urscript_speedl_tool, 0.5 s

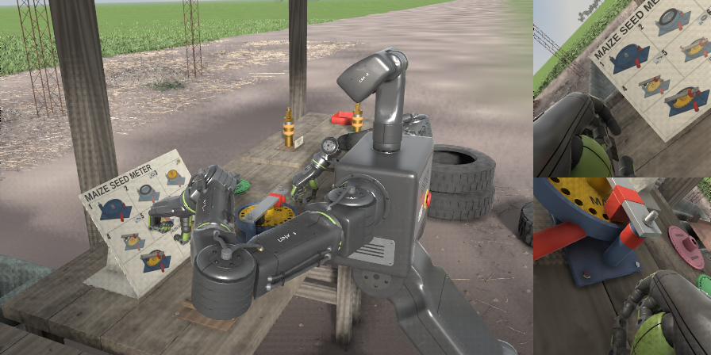R 118 694 1595, 0 100 0, -97 0 -23, 5, tips 18 32 107, 18 60 108, 7 44 63, -10 41 57, -22 41 52. L -236 512 991, -25 96 10, 83 26 -49, 15, tips 17 -26 106, 17 -69 108, 6 -43 74, -10 -40 66, -22 -39 60. Base. Camera 714, -1 35 94, 100 2 0

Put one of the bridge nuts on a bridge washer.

speedl(in_tool([-0.001, 0.000, -0.010, 0.00, 0.00, 0.00]), a=5) # right
rq_move(255) # right
set_thumb([0.000, 0.000, 0.000]) # right
set_index([0.000, -0.001, -0.002]) # right
set_middle([0.000, 0.002, -0.001]) # right
set_ring([-0.002, 0.002, -0.002]) # right
set_little([0.000, 0.000, 0.000]) # right
speedl(in_tool([-0.002, -0.001, 0.001, 0.00, 0.00, 0.00]), a=5) # left
rq_move(214) # left
set_thumb([0.000, 0.000, 0.000]) # left
set_index([0.000, 0.000, 0.000]) # left
set_middle([0.000, 0.000, 0.000]) # left
set_ring([0.000, 0.000, 0.000]) # left
set_little([0.000, 0.000, 0.000]) # left
set_base([0.000, 0.000, 0.000])
